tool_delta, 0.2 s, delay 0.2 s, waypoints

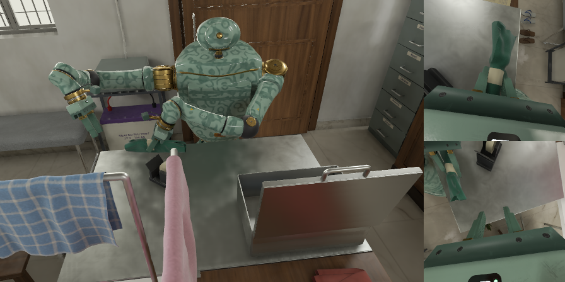R -428 570 853, 35 91 -23, 3 -26 -97, 40. L -274 714 947, -57 82 -2, -2 1 100, 25. Base. Camera 769, -2 59 81, 100 3 0

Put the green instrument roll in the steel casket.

R500500500 L490499459500500500494 B500500500
